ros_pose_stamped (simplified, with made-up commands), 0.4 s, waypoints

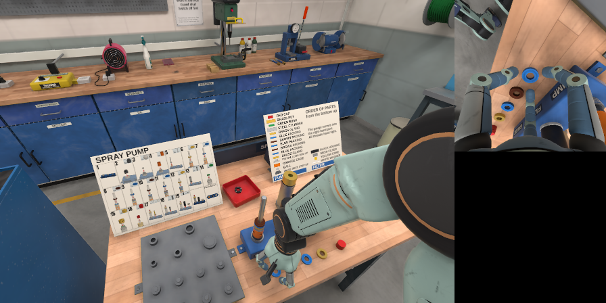R 324 72 13, 1 0 -100, 93 37 1, 46, tips 0 -31 147, 27 16 147, -27 16 147. Base. Camera 63 213 669, 78 2 -62, 3 -100 0
pose: {position: {x: 0.3242, y: 0.0716, z: 0.0127}, orientation: {x: 0.563, y: 0.827, z: 0.004, w: 0.003}}
gripper: {position: 0.0463}
thumb: {thumb_x: 0.0000, thumb_y: -0.0313, thumb_z: 0.1469}
index: {index_x: 0.0268, index_y: 0.0156, index_z: 0.1469}
middle: {middle_x: -0.0270, middle_y: 0.0157, middle_z: 0.1467}
base: {forward: 0.0000, left: 0.0000, turn_left: 0.000}

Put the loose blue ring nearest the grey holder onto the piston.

pose: {position: {x: 0.3242, y: 0.0718, z: 0.0030}, orientation: {x: 0.563, y: 0.827, z: 0.004, w: 0.004}}
gripper: {position: 0.0445}
thumb: {thumb_x: 0.0000, thumb_y: -0.0283, thumb_z: 0.1469}
index: {index_x: 0.0243, index_y: 0.0141, index_z: 0.1468}
middle: {middle_x: -0.0245, middle_y: 0.0142, middle_z: 0.1467}
base: {forward: 0.0000, left: -0.0002, turn_left: 0.000}
